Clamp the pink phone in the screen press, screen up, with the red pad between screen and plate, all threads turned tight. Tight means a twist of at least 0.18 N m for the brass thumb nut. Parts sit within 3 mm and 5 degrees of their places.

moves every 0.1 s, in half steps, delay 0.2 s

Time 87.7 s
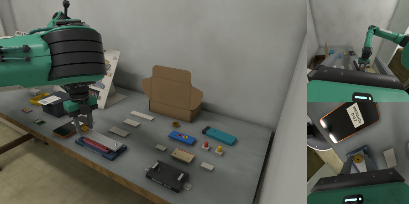C526 R436619428500600500567500574038e467527348 L418537496557508418418501443110e320592518

R500498500500392500500
R499498498500392500500
R499498498500392500500e499500504
R499498498500414500500
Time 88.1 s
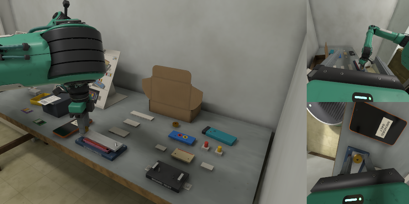C526 R436619428500600500495500600038e467526348 L419537497557508418418501443110e320592518

R499498498500456500500
R499498498500488500500
hold
hold
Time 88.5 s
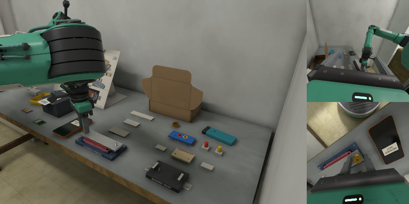C526 R436619428500600500441500581038e467526348 L419537496557508418418501443110e320592518

R500500498500500500462
hold
hold
R498498500
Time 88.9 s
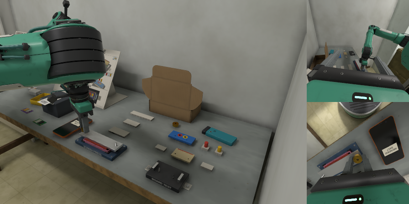C526 R436619428500600500440500580026e467526348 L419537496557508418418501443110e320592518

R498498500500524500500
R498498500500566500500
R498498500500598500500e499500504
R498498500500608500500
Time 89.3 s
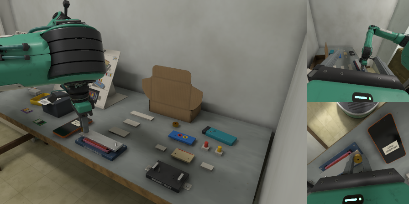C526 R436619428500600500451500587025e467526348 L419537496557508418418501443110e320592518

R498498500500608498500
R498498500500608498500
R498498500500608500500e502504500
R498498500502608499500
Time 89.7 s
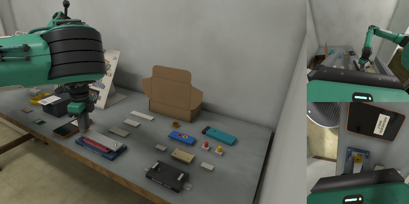C526 R436619428500600500525500597025e467526348 L419537496557508418418501443110e320592518

R498498500500610498500
R498498500500610500500e500504502
R498498500502608499500
R496498499500608498500
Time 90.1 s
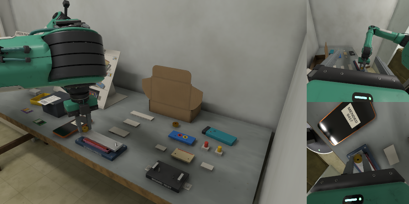C526 R436619428500600500586500550025e467527348 L419537496557508418418501443110e320592517

R497498497500608500500e499504504
R497498497500610498500
R496498499500608498500
R496498499500608500500e499506504
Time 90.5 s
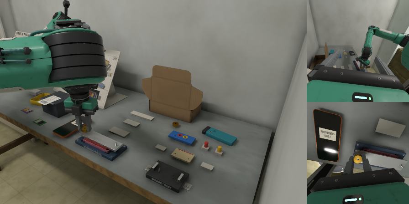C526 R437619428500600500597500475025e467528348 L419537496557508418418501443110e320592518

R496498499500610500500
R496498499500610498500
R496498499500608498500
R496498499500608500500e501502502
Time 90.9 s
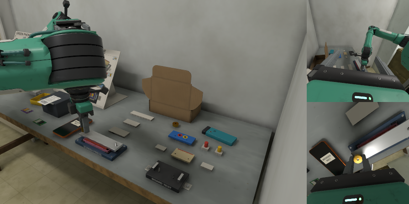C526 R437619428500600500551500414025e467528348 L419537496557508418418501443110e320592518

R496498499500608500500
R496500499500608500500
R496498499500610500500e500506500
R496498499500610500500
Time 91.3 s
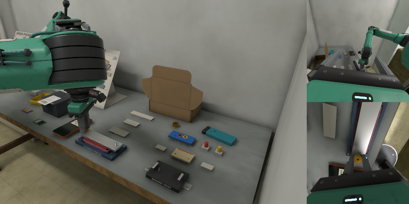C526 R437619428500600500475500403025e467529347 L419537496557508418418501443110e320591517

R496498499500586498500
R496498499500544498500
hold
hold
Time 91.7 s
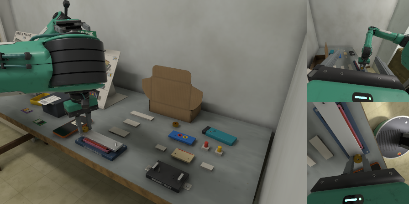C526 R437619428500600500420500440025e467530347 L419537496557508418418501443110e320592518

R496498501500498500513
hold
hold
hold
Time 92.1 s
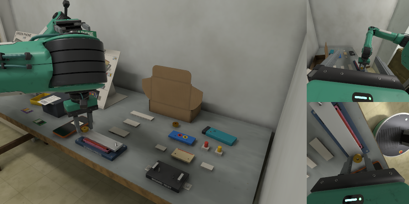C526 R436619428500600500419500441038e467530347 L419537496557508418418501443110e320592518

R500500498502494500500
R499500498502458500500
R499498498500416500500e499496504
R499498498500394500500
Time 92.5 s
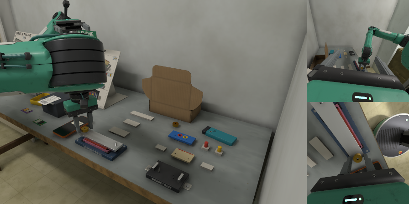C526 R436619428500600500422500437038e467530347 L419537497557508418418501443110e320592518

R500498498500392500500
R500498498500392500500e499496504
R500498498500392500500
R498498500500390500500
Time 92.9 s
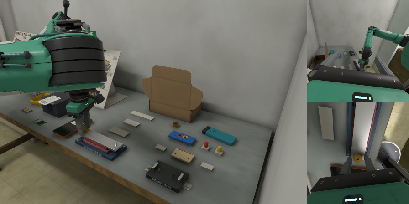C526 R436619428500600500485500401038e467530347 L419537497557508418418501443110e320592518

R499498498500390500500e499498504
R499498498500392500500
R499498498500392500500
R498500500500392500500e499498506
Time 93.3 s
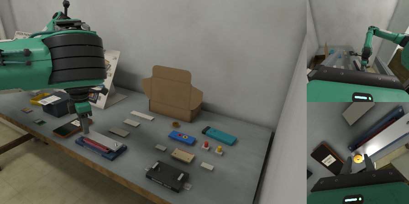C526 R436619428500600500560500420038e467529348 L419537496557508418418501443110e320592518

R500498498500392500500
R500498498500392500500
R499498498500392502500e499496504
R499500498500390502500
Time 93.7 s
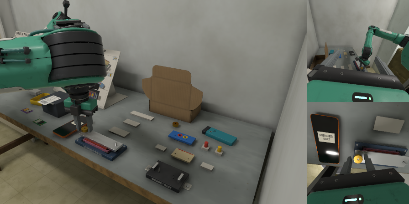C526 R436619428500600500599500485038e467528348 L419537497557508418418501443110e320592518

R498498500500390500500
R499498498500392500500
R499498498500392500500e499496504
R500498498500392500500
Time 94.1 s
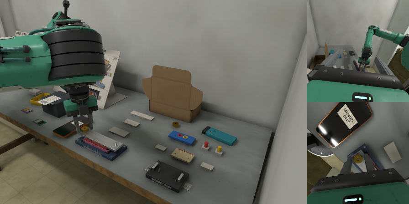C526 R436619428500600500580500560038e467527348 L419537496557508418418501443110e320592518

R498498500500390500500
R499498498500392502500
R499498498500392502500e499496504
R500498498500392500500
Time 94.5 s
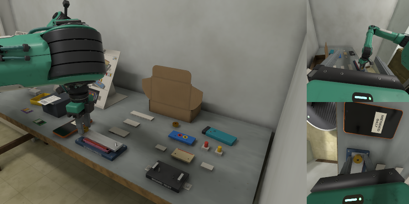C526 R436619428500600500514500599038e467527349 L418537496557508418418501443110e320592518

R500498500500398500500
R499500498500434500500
hold
hold
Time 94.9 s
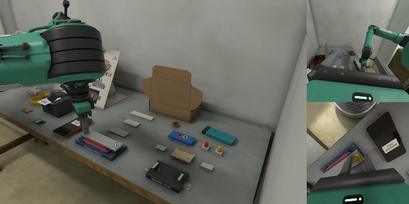C526 R436619428500600500444500583038e467526349 L418537496557508418418501443110e320592518

hold
R498498500500500500462
hold
hold
R498498500
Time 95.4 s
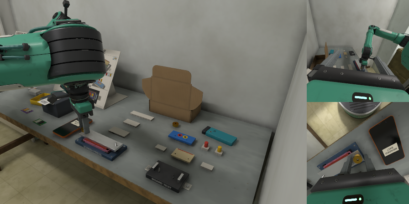C526 R436619428500600500441500581034e467526348 L419537496557508418418501443110e320592518

R498498500500524500500
R498498500500566500500
R498498500502596500500e500502502
R498498500502608500500
